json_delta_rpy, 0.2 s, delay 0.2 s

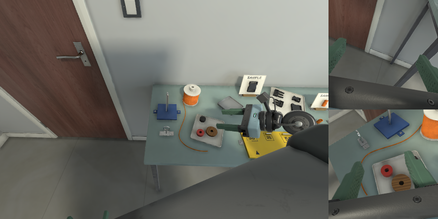R 404 -345 880, 66 56 -50, 66 -75 1, 64. L 289 198 736, 92 -24 -29, -23 -97 9, 110. Base. Head -20 50. Camera 178 -26 1325, 60 -22 -77, -35 -94 0

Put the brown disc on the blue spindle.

{"right": {"position": {"x": 7.1, "y": -6.2, "z": -28.1}, "rotation": {"roll": -1.4, "pitch": 2.7, "yaw": -2.3}}}
